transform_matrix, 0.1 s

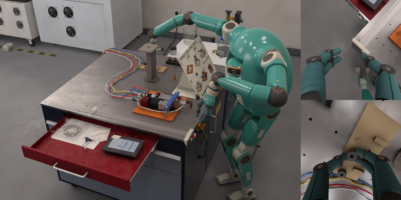R 449 -642 828, 2 1 -100, 17 98 1, 16, tips 0 -17 144, 12 18 146, -12 16 146. L 456 273 944, 37 1 -93, 0 -100 -1, 47, tips 0 33 146, 12 -32 146, -12 -31 146. Base. Camera 1083 1636 2002, -22 -82 -54, -96 27 -3
right matrix: -0.985 0.174 0.019 0.449 0.174 0.985 0.009 -0.642 -0.017 0.013 -1.000 0.828; gripper: 0.016; thumb: 0.000 -0.017 0.144; index: 0.012 0.018 0.146; middle: -0.012 0.016 0.146
left matrix: 0.927 0.000 0.374 0.456 -0.003 -1.000 0.006 0.273 0.374 -0.006 -0.927 0.944; gripper: 0.047; thumb: 0.000 0.033 0.146; index: 0.012 -0.032 0.146; middle: -0.012 -0.031 0.146
base: 0.000 0.000 0.000

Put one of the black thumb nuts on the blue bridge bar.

right matrix: -0.985 0.174 0.019 0.449 0.174 0.985 0.009 -0.641 -0.017 0.013 -1.000 0.828; gripper: 0.001; thumb: 0.000 0.001 0.136; index: 0.012 0.002 0.140; middle: -0.012 0.001 0.141
left matrix: 0.927 -0.001 0.374 0.456 -0.003 -1.000 0.006 0.273 0.374 -0.006 -0.927 0.944; thumb: 0.000 0.033 0.145; index: 0.012 -0.031 0.146
